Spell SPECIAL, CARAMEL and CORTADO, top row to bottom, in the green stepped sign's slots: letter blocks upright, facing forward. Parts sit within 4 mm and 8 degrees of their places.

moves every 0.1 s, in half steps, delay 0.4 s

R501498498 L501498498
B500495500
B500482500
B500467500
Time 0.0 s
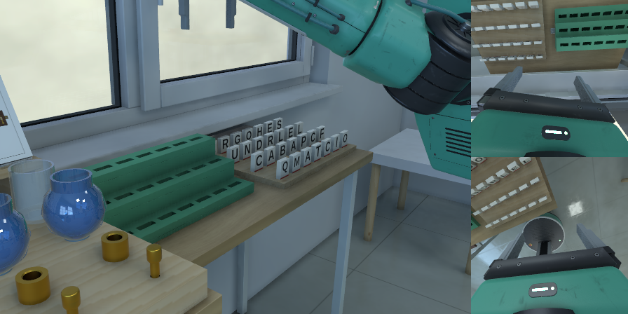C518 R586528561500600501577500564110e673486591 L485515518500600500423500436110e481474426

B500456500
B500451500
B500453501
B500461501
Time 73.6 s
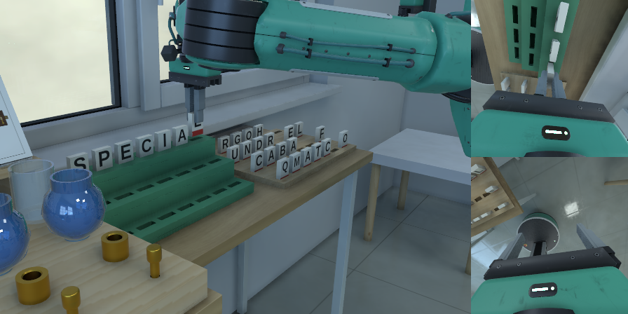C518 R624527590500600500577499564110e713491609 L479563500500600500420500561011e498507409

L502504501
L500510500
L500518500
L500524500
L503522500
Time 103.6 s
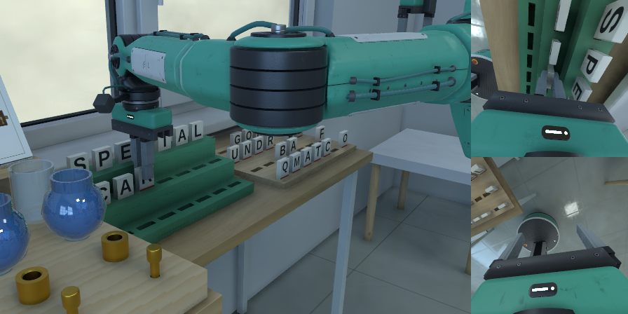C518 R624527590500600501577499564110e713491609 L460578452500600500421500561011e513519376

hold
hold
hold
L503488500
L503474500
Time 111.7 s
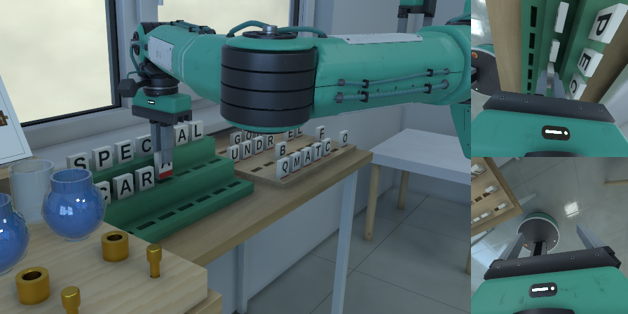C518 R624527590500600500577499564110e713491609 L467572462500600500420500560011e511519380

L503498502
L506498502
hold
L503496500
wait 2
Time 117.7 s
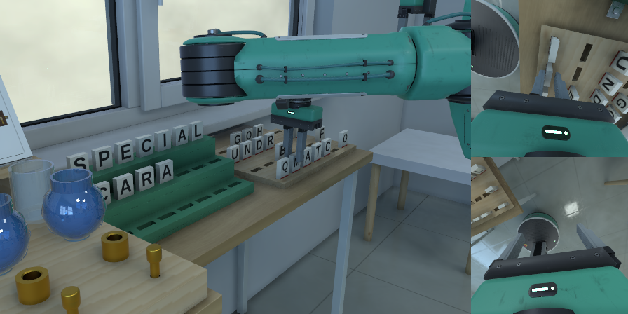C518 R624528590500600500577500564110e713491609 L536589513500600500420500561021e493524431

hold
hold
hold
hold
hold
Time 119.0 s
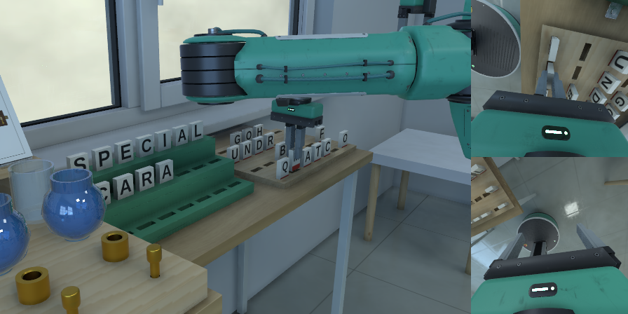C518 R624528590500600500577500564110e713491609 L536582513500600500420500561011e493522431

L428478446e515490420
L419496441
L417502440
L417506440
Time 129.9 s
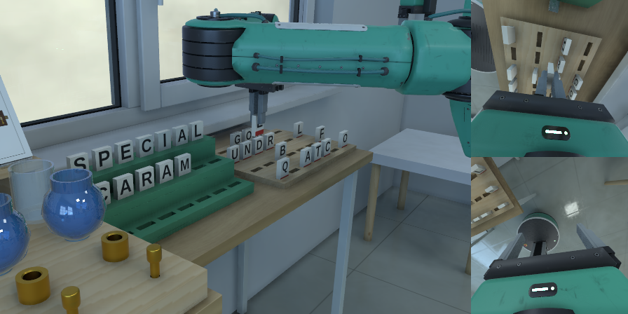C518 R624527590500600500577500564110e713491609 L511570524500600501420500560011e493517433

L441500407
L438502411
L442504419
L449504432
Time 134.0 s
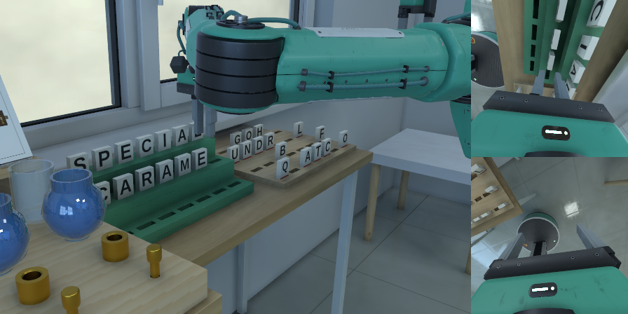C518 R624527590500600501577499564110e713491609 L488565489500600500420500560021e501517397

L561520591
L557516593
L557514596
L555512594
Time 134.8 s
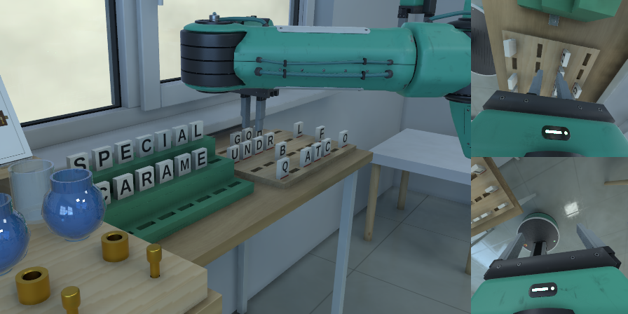C518 R624528590500600500577499564110e713491609 L514573528500600500420500560028e493519438

L551508596
L551506596e532504602
L553506595e539502602
L553506595e546504603
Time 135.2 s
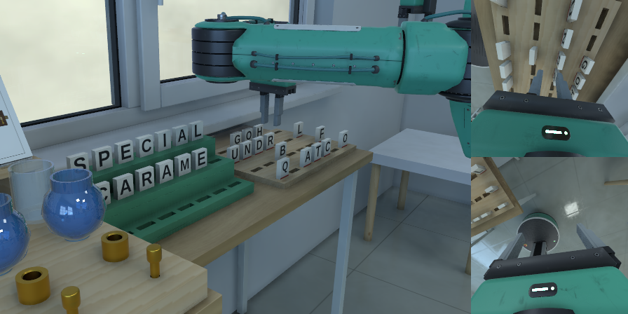C518 R624528590500600500577500564110e713491609 L526575550500600500420500560028e497519462

L549508590e550506595
L544508583e552508586
L535508563e541508561
L520508539
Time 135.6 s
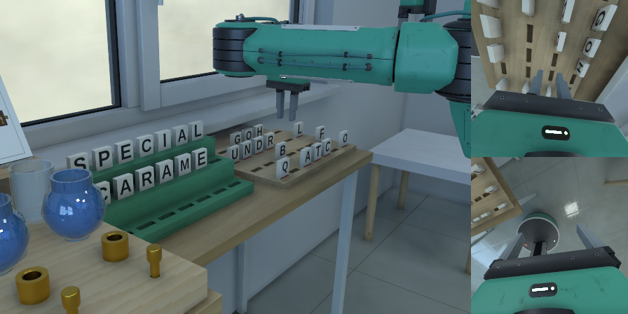C518 R624528590500600500577500564110e713491609 L538578571500600500420500560028e506520484

L509508517
hold
hold
hold
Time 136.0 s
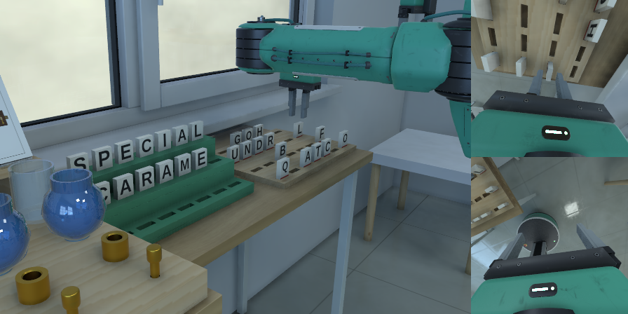C518 R624527591500600500577500564110e713490609 L546580586500600500420500560028e515521498

hold
hold
hold
L498498496
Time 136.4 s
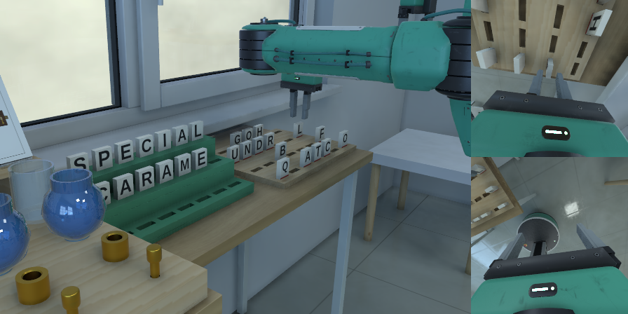C518 R624528591500600500577500564110e713491609 L547580586500600500420500560028e516522499

hold
L498498496
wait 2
L501524498
L501548498500500500493
L501544498
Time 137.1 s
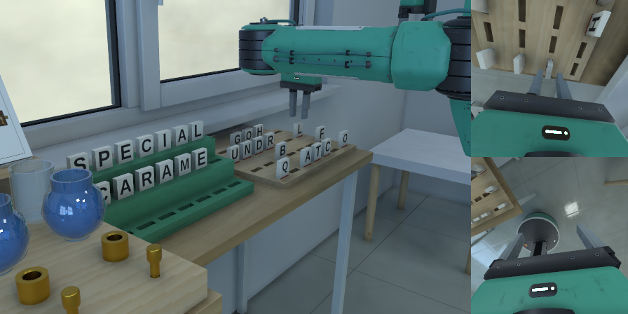C518 R624528591500600500577500564110e713491609 L546580586500600500420500560028e515522499

L501524498
L500508497
L500502497
hold
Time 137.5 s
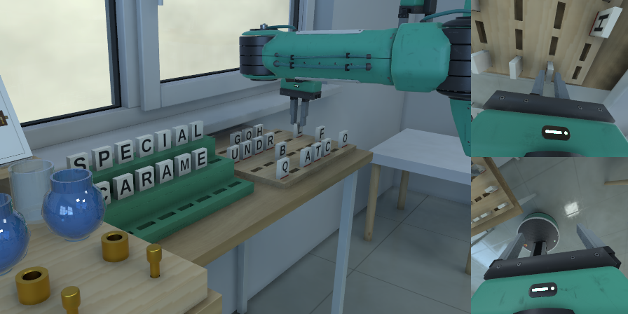C518 R624528591500600500577500564110e713491609 L546588586500600500420500560021e516526499

L500498497500500500479
hold
hold
hold
L501496498
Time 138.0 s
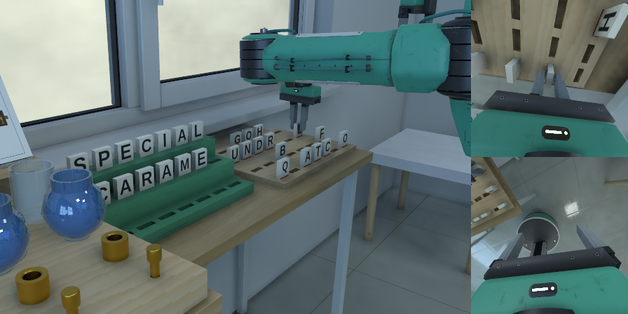C518 R624528590500600500577500564110e713491609 L546589586500600500420500560021e516527499

L501482498
L500464497
L495438491e494468495
L490418480e487454487
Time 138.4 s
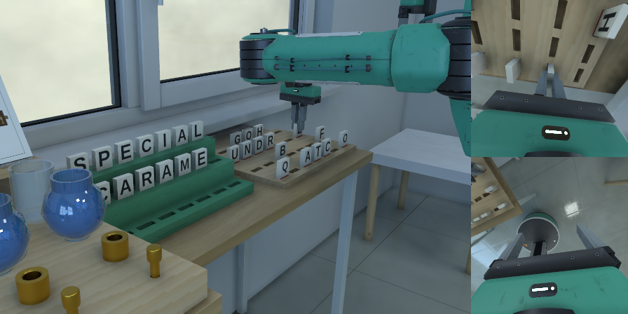C518 R624528591500600500577500564110e713491609 L547589586500600500420500560011e516527499

L476424456
L462444432
L451470413
L447490405
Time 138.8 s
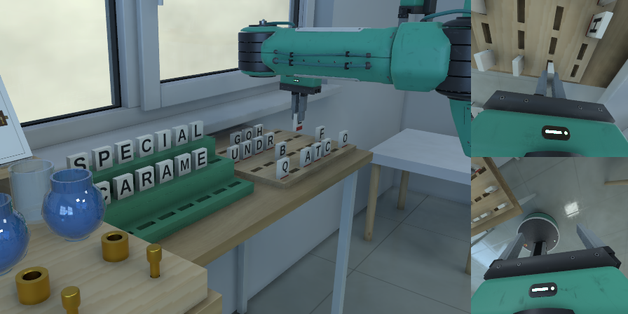C518 R624528591500600500577500564110e713491609 L545577585500600501420499560011e514520497

L444500403e458500408
L445502401e463498405
L445502401e468502401
L445502401e474508398
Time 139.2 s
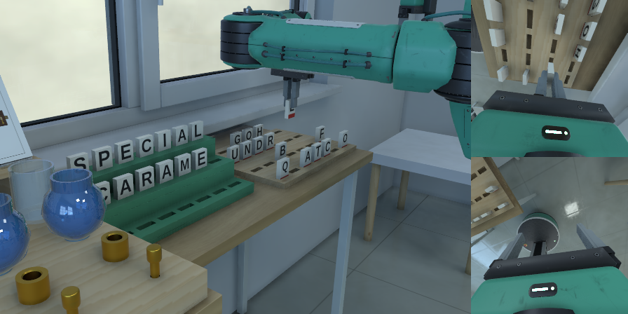C518 R624527590500600500577500564110e713491609 L535569568500600501420499560011e504517480

L444500403e480504396
L445502401e486504398
L445500401e494502398
L446500404
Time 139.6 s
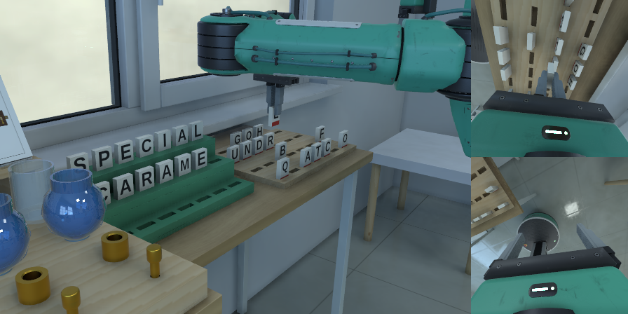C518 R624527590500600500577500564110e713491609 L523570546500600501420499560011e496517458

L446500404
L446500404
L447500405
L447500405
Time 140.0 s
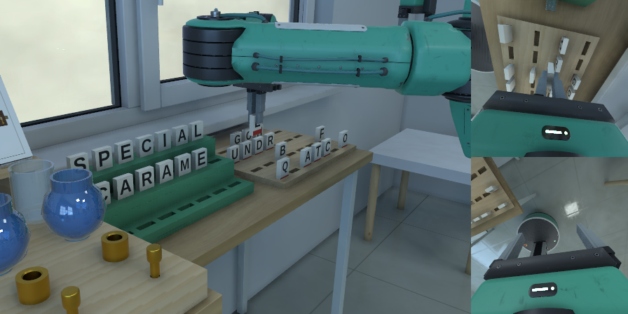C518 R624528590500600500577500564110e713491609 L510570525500600501420500560011e493518434

L451502413
L460504425e520498432
L472506448e515496456
L484506469
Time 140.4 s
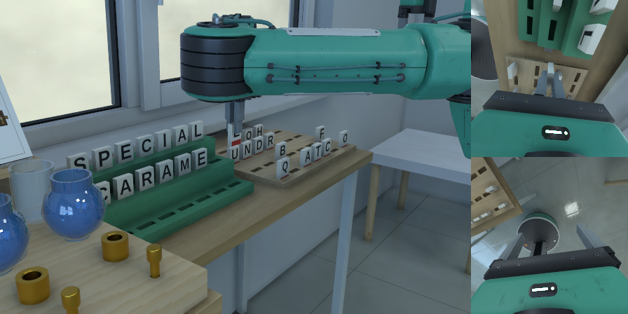C518 R624527590500600500577500564110e713491609 L497571504500600500420500560011e496519411

L493502487
hold
hold
L503498500
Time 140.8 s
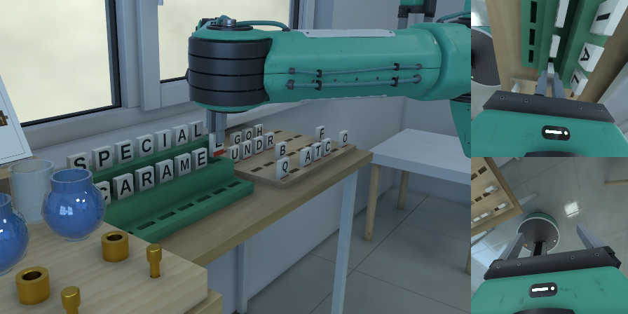C518 R624527590500600500577500564110e713491609 L490572492500600500420500560011e500519400

hold
L503498500
L504498501
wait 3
L503504500
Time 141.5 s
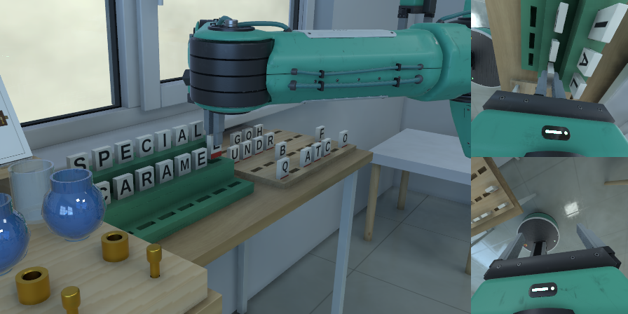C518 R624527590500600500577499564110e713491609 L490572492500600500420500560011e500519400

L502510501
L502518501
L503524500
L503520500
L501512498
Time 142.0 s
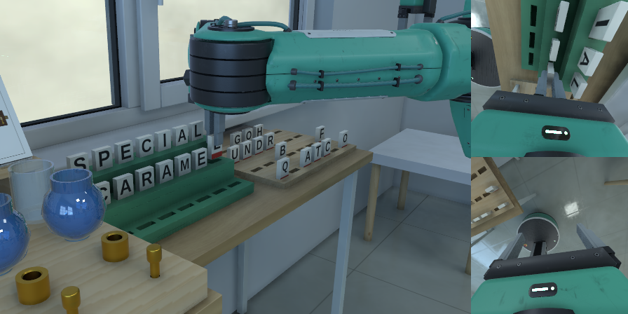C518 R624527590500600500577499564110e713491609 L490573492500600500420500560011e500519400

hold
L503500500
hold
hold
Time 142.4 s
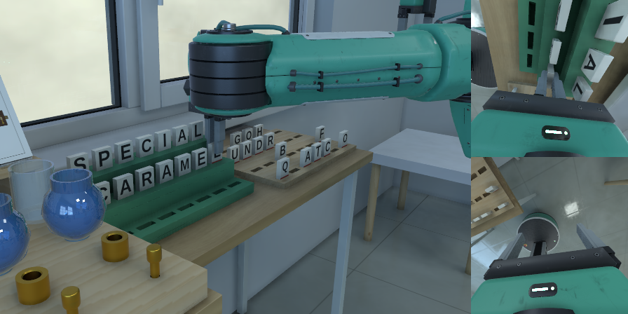C518 R624527590500600500577499564110e713491609 L490578492500600500420500560011e500520400

L503500500500500500510
hold
hold
hold
L501490498
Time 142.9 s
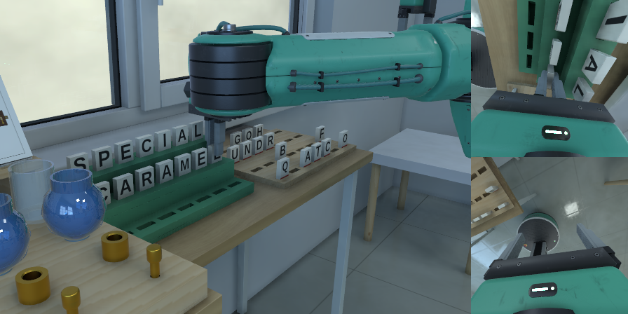C518 R624527590500600500577500564110e713491609 L490578492500600500420500560021e500520400

L501478498
L504456501
L508430503
L519426515
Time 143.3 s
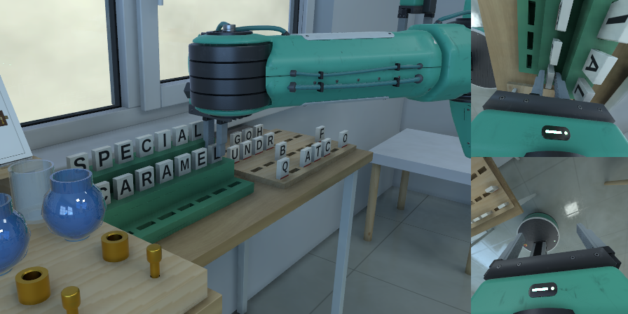C518 R624527590500600500577499564110e713491609 L490578492500600500420500560021e500520400

L539442528e488482534
L558468543500500500507e484486546
L572494554e481494559
L580514560e481498566
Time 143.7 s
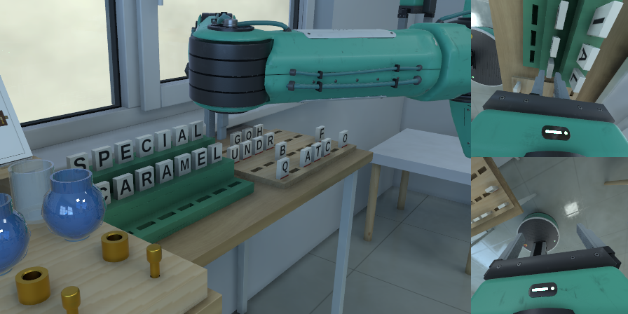C518 R624527590500600501577499564110e713491609 L492566494500600500420500560021e499518402

L581520561
L583522560
L583522560
L581524561
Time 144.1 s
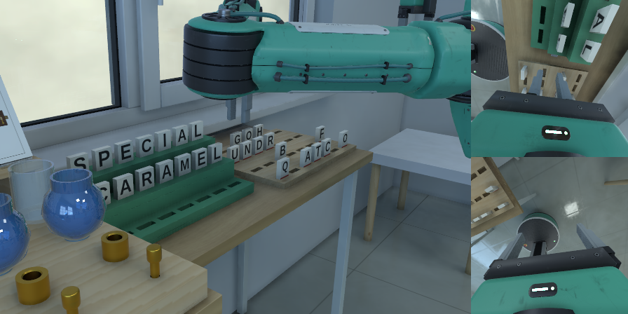C518 R624528590500600500577499564110e713491609 L507563505500600500420499560028e496515413

L581524561
L580524560e498506593
L580522560
L581522561
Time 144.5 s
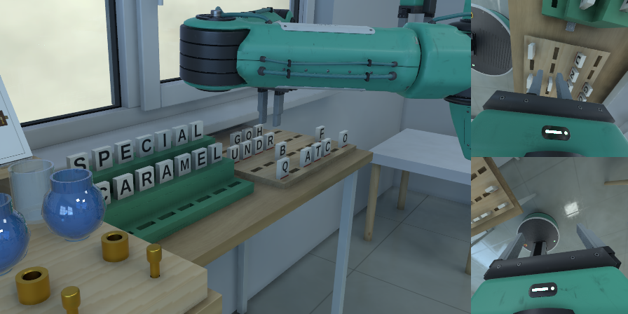C518 R624527590500600501577499564110e713491609 L525569518500600500420500560028e493517432

L581524559
L575522557
L566520549e521512580
L550518537e519508560
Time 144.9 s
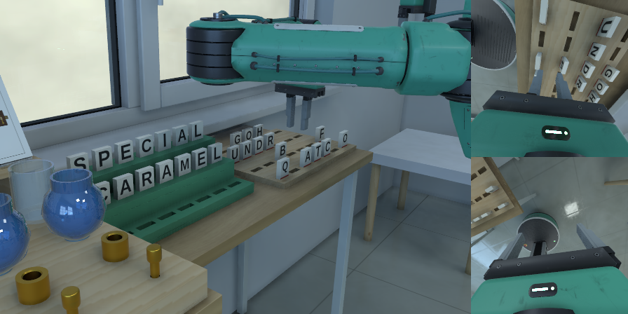C518 R624528590500600500577500564110e713491609 L543574532500600500420500560028e495519453

L531514522e513506538
L515510510
hold
hold
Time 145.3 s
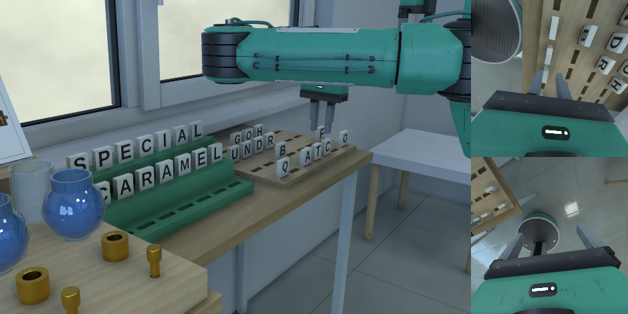C518 R624528591500600500577500564110e713491609 L558579543500600500420500560028e499521471

hold
hold
hold
hold
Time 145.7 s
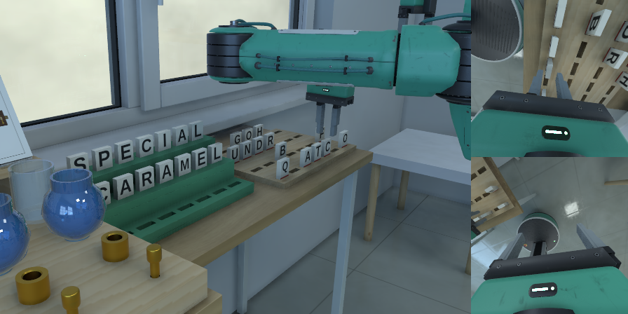C518 R624527590500600500577500564110e713492609 L559580544500600500420500560028e500522473

L500498497
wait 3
L500524497
L500546497500500500493
L500542497
L500524497
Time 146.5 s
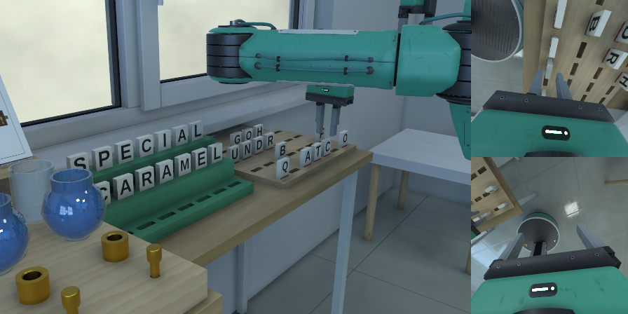C518 R624528590500600500577500564110e713492609 L559580544500600500420500560028e500522473

L501510498
hold
hold
L501498498500500500479
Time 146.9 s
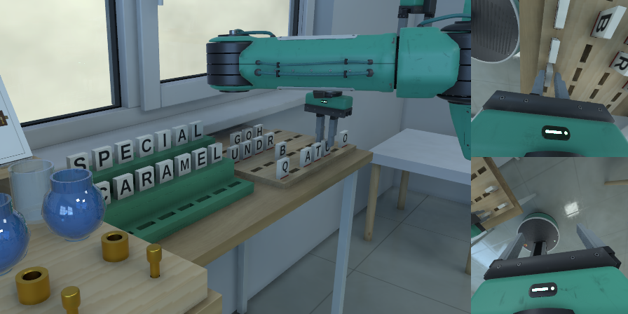C518 R624528591500600500577500564110e713492609 L559589544500600500420500560021e500527473

hold
hold
hold
L498496499
L498484499
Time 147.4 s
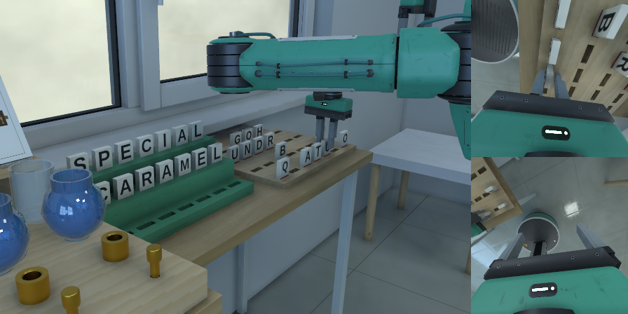C518 R624528590500600500577500564110e713492609 L559589544500600500420500560012e501527473

L498468499
L498440496
L496416492
Re496500502 L485416478e490454474
